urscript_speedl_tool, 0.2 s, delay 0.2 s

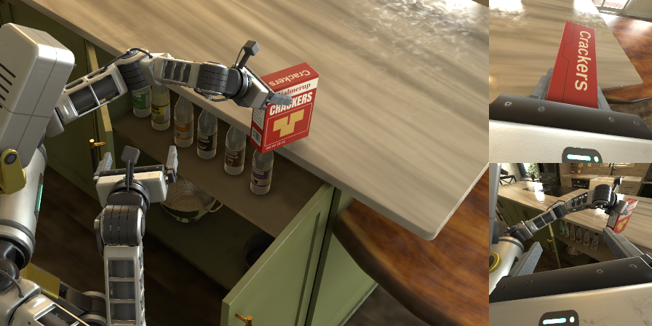R -132 905 941, 2 22 98, 98 -19 2, 110. L 143 1013 1287, 73 50 46, 54 0 -84, 53. Camera 2117, 4 69 72, 100 -6 0

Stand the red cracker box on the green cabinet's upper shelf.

speedl(in_tool([0.000, 0.000, 0.000, 0.00, 0.00, 0.00]), a=5) # right
rq_move(0) # right
speedl(in_tool([-0.129, 0.144, -0.072, 0.15, 0.01, -0.08]), a=5) # left
rq_move(145) # left
